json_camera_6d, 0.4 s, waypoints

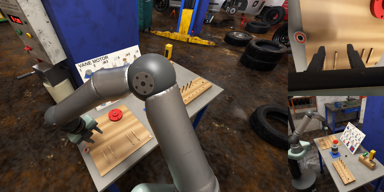R -227 190 617, 27 55 79, 62 -73 29, 45. Base. Head 2 45. Camera 645, 0 -70 -71
{"arm": {"position": [-0.227, 0.190, 0.617], "rotation": [-0.735, -0.413, 0.538, 0.621, -0.728, 0.291], "gripper": 0.045}, "base": [0.000, 0.000, 0.000], "head": [0.038, 0.788]}

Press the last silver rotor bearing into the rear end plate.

{"arm": {"position": [-0.289, 0.243, 0.610], "rotation": [-0.944, -0.085, 0.320, 0.222, -0.878, 0.423], "gripper": 0.045}, "base": [0.000, 0.000, 0.001], "head": [0.035, 0.789]}
